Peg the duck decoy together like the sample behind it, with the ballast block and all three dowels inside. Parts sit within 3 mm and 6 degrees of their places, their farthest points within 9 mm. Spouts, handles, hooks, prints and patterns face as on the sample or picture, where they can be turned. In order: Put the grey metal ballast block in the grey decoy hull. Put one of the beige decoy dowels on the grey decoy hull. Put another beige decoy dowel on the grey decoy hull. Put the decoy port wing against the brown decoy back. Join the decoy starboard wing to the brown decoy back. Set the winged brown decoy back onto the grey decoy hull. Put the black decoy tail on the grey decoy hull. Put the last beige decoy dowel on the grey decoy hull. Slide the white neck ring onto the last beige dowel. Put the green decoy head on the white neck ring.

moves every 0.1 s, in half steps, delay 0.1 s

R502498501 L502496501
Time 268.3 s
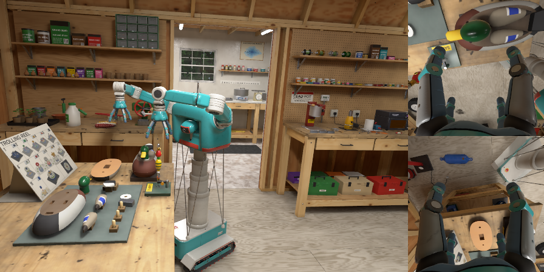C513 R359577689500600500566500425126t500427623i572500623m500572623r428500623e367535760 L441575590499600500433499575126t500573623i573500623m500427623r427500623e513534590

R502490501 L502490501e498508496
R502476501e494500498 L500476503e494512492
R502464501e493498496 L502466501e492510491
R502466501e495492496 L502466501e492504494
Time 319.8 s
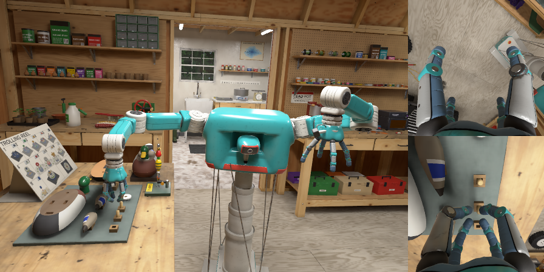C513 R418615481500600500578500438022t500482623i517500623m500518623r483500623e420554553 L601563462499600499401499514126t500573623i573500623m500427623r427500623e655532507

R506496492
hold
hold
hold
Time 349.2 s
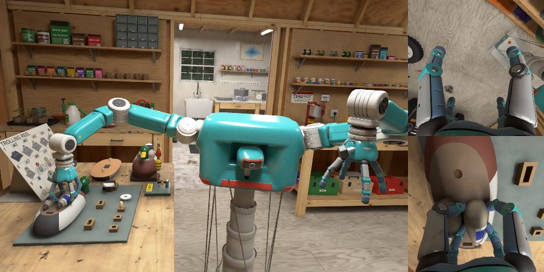C513 R370617483498600501576502435045t500471622i529500622m500529622r470500622e404541543 L595562410499600499401499513126t500573623i573500623m500427623r427500623e648532455

R502530501i457499470m499457472r543499470
R502534501m500457470
hold
R502534501
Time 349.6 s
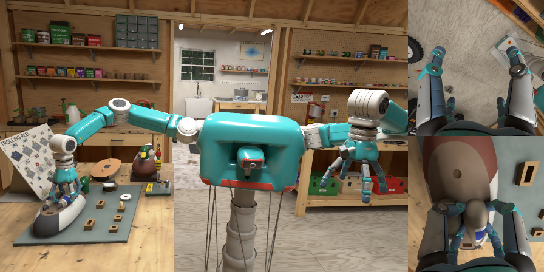C513 R370618483498600501576502435045t500471622i529500621m500529621r470500622e404541543 L596562410499600499401499513126t500573623i573500623m500427623r427500623e648532455

hold
hold
R500542500
R500546500
R502548501
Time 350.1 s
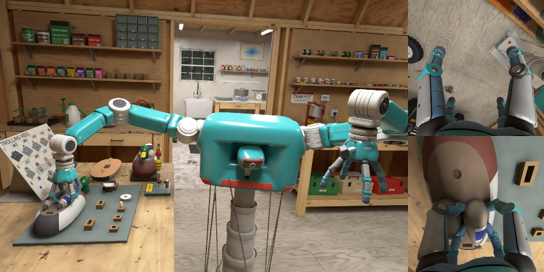C513 R370618483498600501576502435045t500471622i529500621m500529621r470500621e403541542 L596562410499600499401499513126t500573623i573500623m500427623r427500623e648532455

hold
hold
R502532501503500500500
R502516501
R502500501501500498500
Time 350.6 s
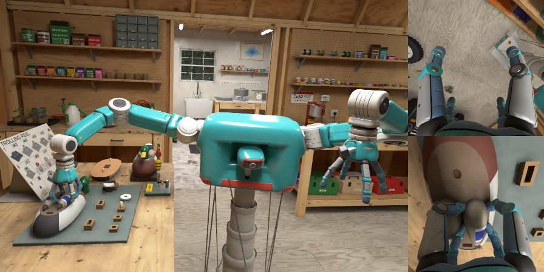C513 R370618483498600501576502435045t500471622i528500621m500529621r470500622e404541543 L596563410499600499401499513126t500573623i573500623m500427623r427500623e648532455

R502484501500500500500
R502470501
R500456503
R499442504499500502500
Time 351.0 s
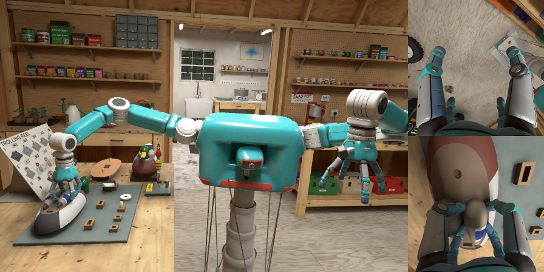C513 R370615483498600501576502435044t500471622i528500621m500529621r470500622e404540544 L595562410499600499401499513126t500573623i573500623m500427623r427500623e648532455

R495430509499500504500
R493416512502500510500
R490410515504500514500
R490426518503500513500
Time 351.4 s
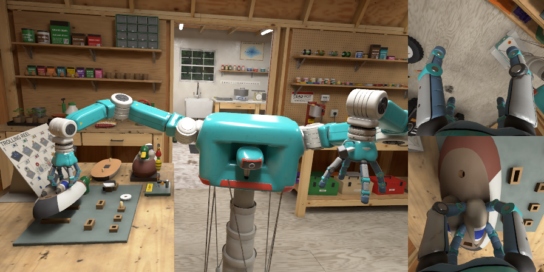C513 R369600485494600502576506435044t500471621i528500621m500529621r470500622e405535547 L595562410499600499401499513126t500573623i573500623m500427623r427500623e648532455

R489448519502500510500
R491470514502500507500
hold
hold
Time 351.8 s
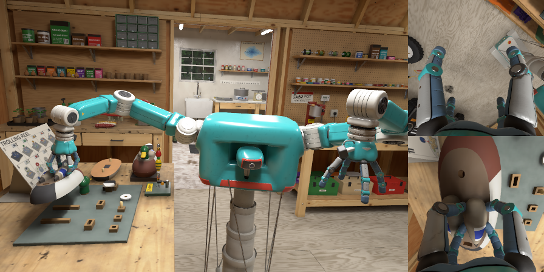C513 R367591488488599504575512435044t500471621i528500621m500529621r470500622e407532550 L595562410499600499401499513126t500573623i573500623m500427623r427500623e648532455

hold
B498500500
B491500500
R502494504 B481500500
B470499502
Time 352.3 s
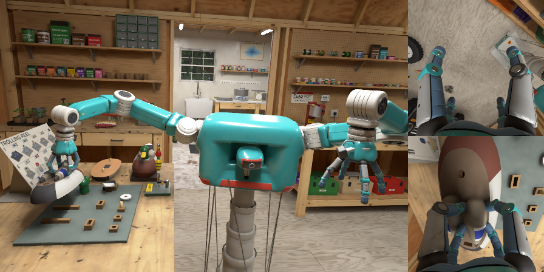C513 R367592489488599504575512435044t500471621i528500621m500529621r470500622e407532552 L595563410499600500401499513126t500573623i573500623m500427623r427500623e648532456

B461499506
R502492504499500502500 B453498506
B446498505
B440498503
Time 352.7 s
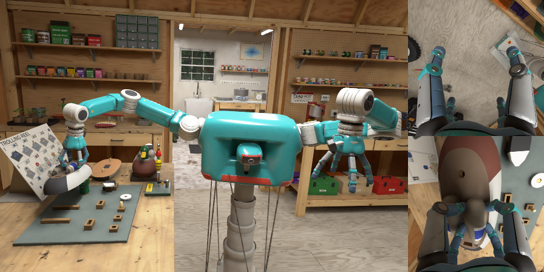C513 R369592510488599504575512435044t500471621i528500621m500529621r470500622e410532575 L597563429499600499401499514126t500573623i573500623m500427623r427500623e651532478

B435498502
B432498501
B431498500
B431498499
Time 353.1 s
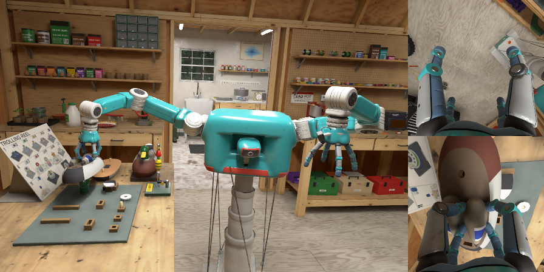C513 R373591534487599504575512435044t500471621i528500621m500529621r470500622e413532596 L600562454499600499401499514126t500573623i573500623m500427623r427500623e654532499

B434499498
B438499497
B443499496
B449499496
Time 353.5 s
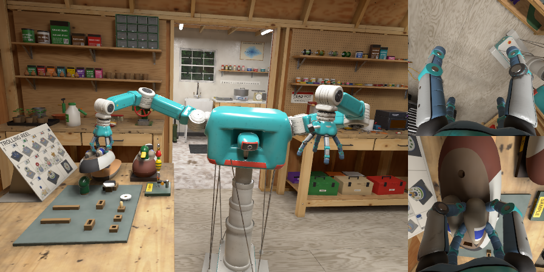C513 R376591562487599503575512435044t500471621i528500621m500529621r470500622e417532624 L604562482499600499401499514126t500573623i573500623m500427623r427500623e658532527

B458499495
B467499495
B477499495
B487499495
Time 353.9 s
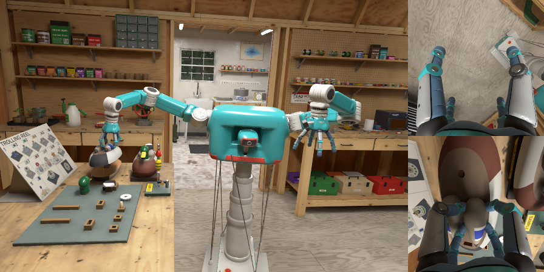C513 R379591582487599503575512435044t500471621i528500621m500529621r470500622e420532644 L607562502499600499401499514126t500573623i573500623m500427623r427500623e660532547

R501496498
hold
hold
Rt500531483i458501470r543501469
